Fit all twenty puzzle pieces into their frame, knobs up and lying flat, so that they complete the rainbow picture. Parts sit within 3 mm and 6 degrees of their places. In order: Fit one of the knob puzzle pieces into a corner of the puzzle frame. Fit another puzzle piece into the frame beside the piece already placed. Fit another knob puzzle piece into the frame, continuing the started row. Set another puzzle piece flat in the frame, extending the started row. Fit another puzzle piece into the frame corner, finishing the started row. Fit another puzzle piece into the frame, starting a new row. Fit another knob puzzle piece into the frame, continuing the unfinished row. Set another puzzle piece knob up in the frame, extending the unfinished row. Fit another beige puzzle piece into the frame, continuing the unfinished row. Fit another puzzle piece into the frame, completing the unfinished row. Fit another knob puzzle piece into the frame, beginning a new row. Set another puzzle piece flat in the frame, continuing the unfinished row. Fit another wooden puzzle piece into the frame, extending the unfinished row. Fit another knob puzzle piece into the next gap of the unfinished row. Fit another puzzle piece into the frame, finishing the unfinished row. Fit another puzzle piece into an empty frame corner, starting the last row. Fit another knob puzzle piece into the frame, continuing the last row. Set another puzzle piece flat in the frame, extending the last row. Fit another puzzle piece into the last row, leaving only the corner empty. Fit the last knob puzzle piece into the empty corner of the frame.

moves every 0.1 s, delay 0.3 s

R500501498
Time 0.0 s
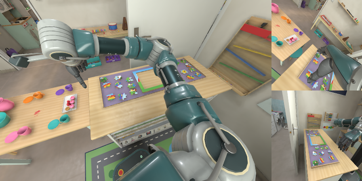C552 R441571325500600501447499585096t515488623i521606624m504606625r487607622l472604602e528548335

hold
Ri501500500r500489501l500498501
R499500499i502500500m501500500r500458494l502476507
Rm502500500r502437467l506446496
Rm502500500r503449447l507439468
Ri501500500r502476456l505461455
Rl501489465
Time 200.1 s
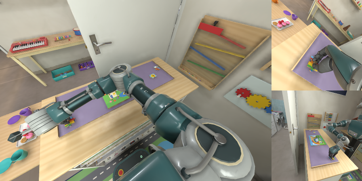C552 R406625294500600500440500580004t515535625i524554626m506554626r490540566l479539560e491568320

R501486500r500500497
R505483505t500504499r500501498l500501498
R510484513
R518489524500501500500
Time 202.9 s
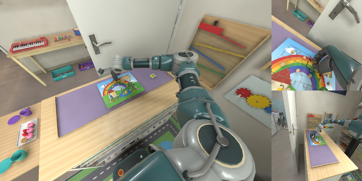C552 R466620374500600500453500588004t515536624i523555626m506555625r490541562l478541556e558560333

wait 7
R499501499500499501500
R499502499501499502500
R500503499
R500504499
R500504499
R500504499
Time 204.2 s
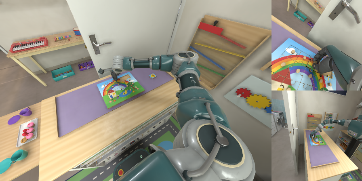C552 R465621374498600501452499588004t515536624i523555626m506555625r490541562l478541556e559561333

R500504499
R499504498
R499503498
R499502499
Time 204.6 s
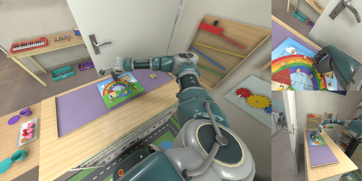C552 R465622374498600501452498588004t515536624i523555626m506555625r490541562l478541556e559562333

hold
hold
hold
Rt500502500i500499500m500499500
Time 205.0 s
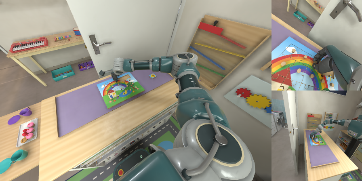C552 R465623374498600501452498588004t515536624i523555626m506555625r490541562l478541556e559562333

Rt500501500i500501500m500499500
Rt500499500m500501500
Rt500498500i500502500m500502500
Rt500497500i500502500m500503500
Rt500497500i500503500m500504500
Rt500493500i500508500m500509500r500500502l500500501
Rt500492500m500507500l500499503
Rt500493500m500504500r500499503
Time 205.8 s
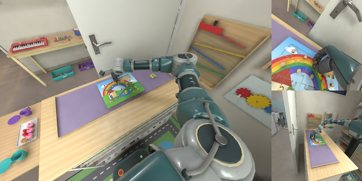C552 R465623374498600501452498588010t515533624i524558626m506558625r490541562l478541556e559562333

Rr500500502l500499502
R500496499500500499500t500499500r500500502
R500488499499500498500t500503500l501500501
R503484500t500504500
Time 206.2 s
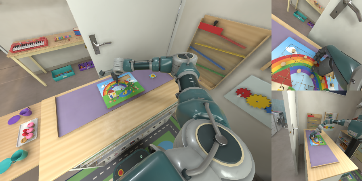C552 R465623374498600501452498588024t515525624i524564626m506565625r491540564l478539558e559562333

R509488503
R520494509500501500500t500502500
R532498515
R541500520500502500500e528494491
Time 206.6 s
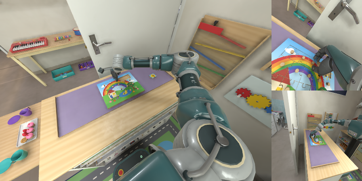C552 R467618375500600500452500588021t515528624i524565626m506565625r491541566l479539559e560560333

R547501522
R550500524500502500500
R551500524500502500500
R550500524500502500500
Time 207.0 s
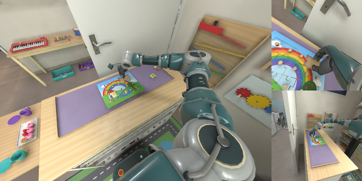C552 R484618383500600500454500589020t515529624i524565626m506565625r491541566l479539559e572558329

R550501524500502500500
R550500525500502500500
R551499525500502500500e516494490
R551500525501502500500
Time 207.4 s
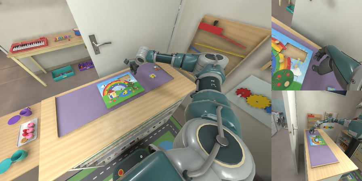C552 R503618393500600500457500590020t515529624i524565626m506565625r491541566l479539559e581558324

R550499525501502500500
R550500524500502500500
R550500524500502500500
R546500522501502500500
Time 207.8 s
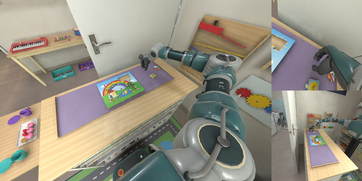C552 R526618405500600500459500591020t515529624i524565626m506565625r491541566l479539559e588556320

R537499518501502500500
R526501512
R515504507
R508505503
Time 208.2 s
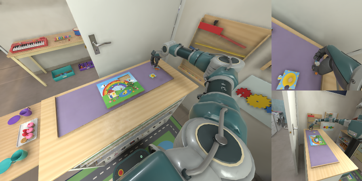C552 R547618415500600500462500592020t515529624i524565626m506565625r491541566l479539559e590557318

hold
hold
R499500498
hold
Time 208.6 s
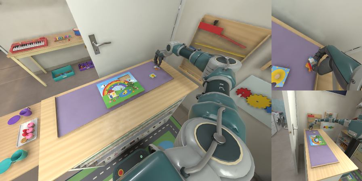C552 R553619418500600500462500593020t515529624i524565626m506565625r491541566l479539559e589558319

hold
R499503499
R499507499
R500510498
R500511498t500502500i500496500m500497500
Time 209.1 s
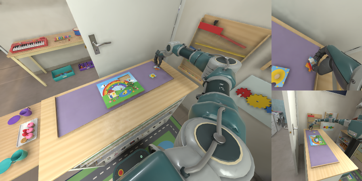C552 R553619419500600500462500593020t515529624i524565626m506565625r491541566l479539559e589558319

R500509498t500505500i500494500m500495500
R499505499i500494500m500495500
R499502499t500504500i500493500m500494500
R499501498t500504500i500493500m500495500
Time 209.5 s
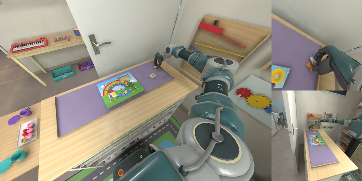C552 R553624419500600500462500593016t515531624i524562626m506562626r491541566l479539559e588560319

Rt500504500i500493500m500494500
Rt499505500i500494499m500499499
Rt500504498i499497498m500498498
Rr499500498l500500498
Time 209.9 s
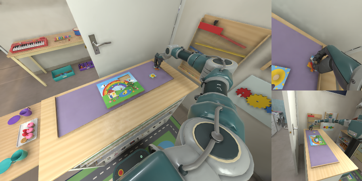C552 R553625419500600500462500593006t516535625i524555626m506557626r491541566l479539559e588560319

R500499498m500497499r499500497
R500492499l500500497
R499485498r500500497e501492500
R493482495
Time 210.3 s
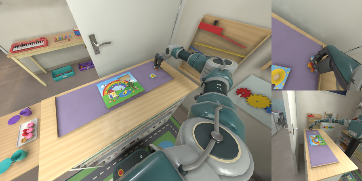C552 R553625419500600500462500593004t515536624i524553625m506556625r490541565l479540558e588560319

R485482491
R473488485500498500500
R462494480500497500500i500499500m500498499r500501499l500501499
R454498476500496500500
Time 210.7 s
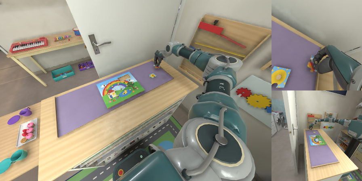C552 R551618418500600500463500593004t515536624i523553625m506556625r490540562l479540556e589557319

R450499474500496500500
R448500473500496500500
R448501472500496500500e489497509
R448501472499496500500e486497510
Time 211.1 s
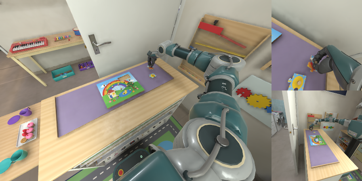C552 R534616409500600500458500591004t515536624i524553626m506556625r490541561l478540555e590556318

R448499473500496500500
R448500473500496500500
R449501473500496500500
R449501473500496500500
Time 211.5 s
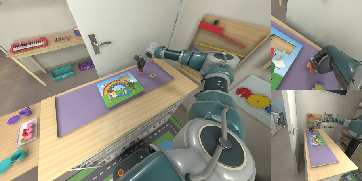C552 R511616398500600500453500588004t515536624i524553626m506556625r490541561l478541555e586555321

R450500474500496500500
R457500477500496500500
R467501482500497500500e479498509
R479504488
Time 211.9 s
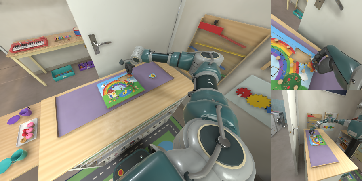C552 R489616387500600500448500585004t515536624i524553626m506556625r490541561l478541555e577557326

R488507493500499500500
R495510496
R498509498
R500505499
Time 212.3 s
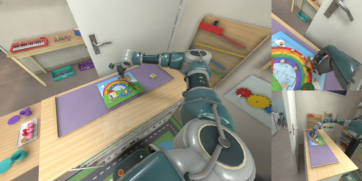C552 R476617380500600500445500583004t515536624i524553626m506556625r490541561l478541555e568557330

hold
R500500499
hold
hold
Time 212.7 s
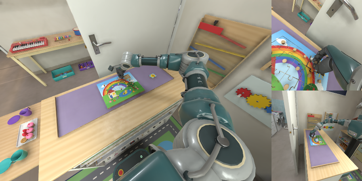C552 R476620380500600500444500583004t515536624i524553626m506556625r490541561l478541555e567559331

hold
Rt501504499
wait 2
R500501498501500500500
R499501498502501501500
R499502499
R499503499
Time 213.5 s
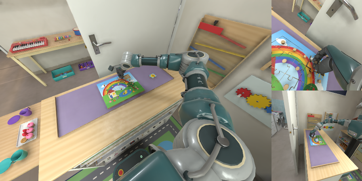C552 R476620380500600500444500583004t516536624i524553626m506556625r490541561l478541555e567559331

R499504499500500501500
R500504499
R500504499
R500504498
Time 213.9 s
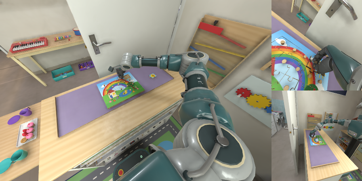C552 R475621380499600501445498584004t516536624i524553626m506556625r490541561l478541555e567559331

R500505498
R500506499
R500501499
hold
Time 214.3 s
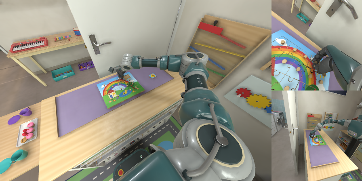C552 R475622380498600501445498584004t516536624i524553626m506556625r490541561l478541555e567560331

hold
hold
hold
hold
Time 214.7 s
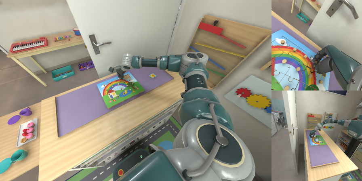C552 R475622380498600501445498583004t516536624i524554626m506556625r490541561l478541555e567560331

R500499498
R500497498501500500500
R501496498502499501500
R501497498503498501500
R501499498502499501500
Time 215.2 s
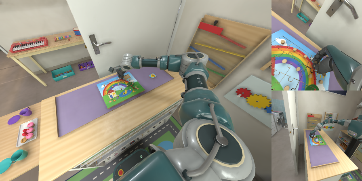C552 R475622380498600501445498584004t516536624i524554626m506556625r490541561l478541555e567560330

hold
hold
hold
R500501499501499500500
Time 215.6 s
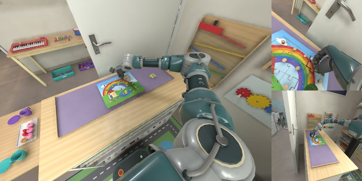C552 R476620380497600504444495583004t516536624i524554626m506556625r490541561l478541555e569560330

R501501498501498501500
R501501498
R500502499
R499503499
R499504498
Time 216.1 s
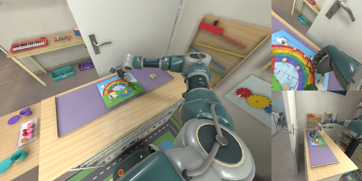C552 R476621380496600505443494582004t516536624i524554626m506556625r490541561l478541555e570560329

R500504498
R500504499
R500505499
hold
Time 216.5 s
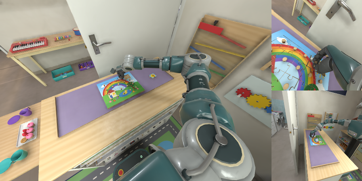C552 R476622380496600505443494582004t516536624i524554626m506556625r490541561l478541555e570561329

R500501499500500500500
hold
hold
R500501498
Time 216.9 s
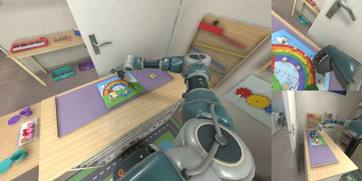C552 R476622380495600505443493582004t516536624i524553626m506556625r490541561l478541555e570561330

hold
hold
R500500498500501499500
R500499498
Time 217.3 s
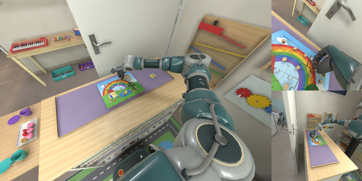C552 R476622380495600505443493582004t516536624i524553626m506556625r490541561l478541555e570561329

R499499498501501499500
hold
R499500499500501500500
hold
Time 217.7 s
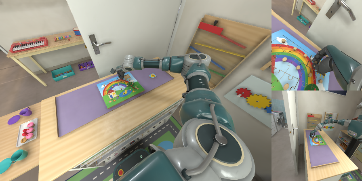C552 R476622380496600505443494582004t516536624i524553626m506556625r490541561l478541555e570561329

hold
hold
R500499498
R499499499
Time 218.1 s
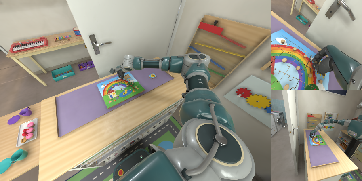C552 R476621380496600505444494583004t516536624i524553626m506556625r490541561l478541555e569561330

R499499500
hold
hold
hold
hold
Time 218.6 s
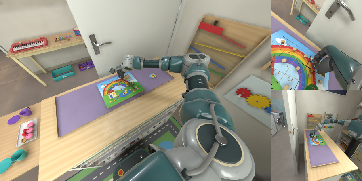C552 R476621380496600505444494583004t516536624i524553626m506556625r490541561l478541555e569561330

hold
R499500499
R499501499
R499502499
R500503499
R500504498
R500505498
R500507499
R500501499t500502500m500496498
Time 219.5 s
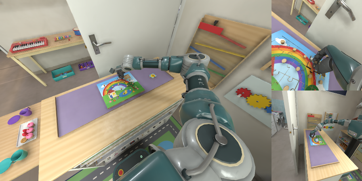C552 R475621380496600505444494583004t516536624i524554626m506556625r490541561l478541555e569561330

hold
hold
hold
hold
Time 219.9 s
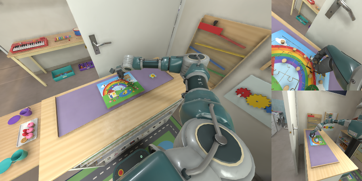C552 R475622381496600505444494583004t516536624i524554626m506557625r490541561l478541555e569561330

hold
hold
hold
R500499498
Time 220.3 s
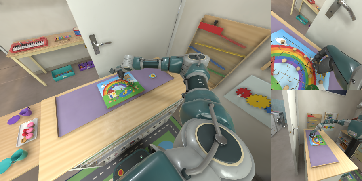C552 R475622380496600505444494583004t516535624i524553626m507556625r490541561l478541555e569561330

hold
R500500498
R500502498500501500500
R500503498t500504499
R499503499
R499503499
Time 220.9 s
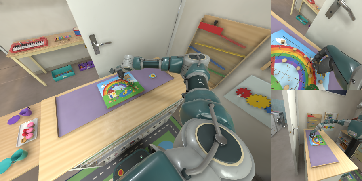C552 R476622380496600505445494583004t516535624i524553626m507556625r490541561l478541555e569561330

hold
R500502499m499498500
hold
hold
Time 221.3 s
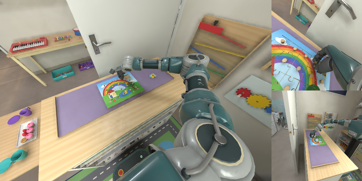C552 R476623380496600505445494583004t516535624i524553626m507556625r490541561l478541555e569562330

hold
hold
R500502499499500500500
R500502500498499500500
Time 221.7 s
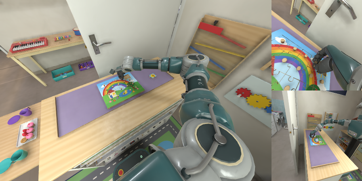C552 R476623380496600505445494583004t516536624i524553626m506556626r490541561l478541555e569562330

R499502500497499500500
hold
hold
R500500499
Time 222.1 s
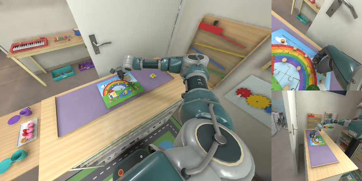C552 R476623380496600503444496583004t516536624i524554626m506556626r490541561l478541555e568562330

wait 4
Rt500502500i500499500
Rt500499500i500499500m500499500
Ri500501500m500501500
Rt500498500i500502500m500502500
Rt500498500i500503500m500503500
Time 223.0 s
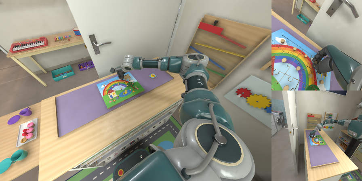C552 R476623380496600501444497583004t516536624i524553626m506556626r490541561l478541555e568561330

Rt500497500i500504500m500504500
Rt500492500i500510500m500507500r500500502l500500501
Rt499492500i500508500l500500502
Rt499493500
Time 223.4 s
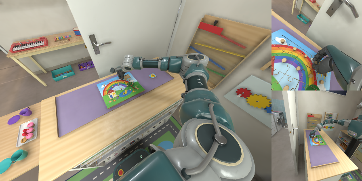C552 R476623380496600501444497583008t516534624i524556626m506558626r490541561l478541555e568561330

Rt499495500r500500502l500500502
R499496498500500499500r500500502
R499489499499500497500t500501500m501500500r500500502
R502485499499500496500t500504500
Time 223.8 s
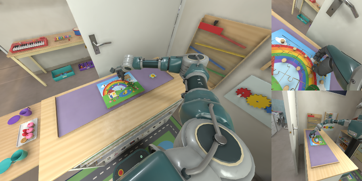C552 R476623380496600501444497583023t515526624i524564626m506564626r490541563l478540557e568561330

R509488500t500505500r500499501l501499501
R520493502t500504500r500499501
R532497504500501500500
R541500506r500500501l500499501
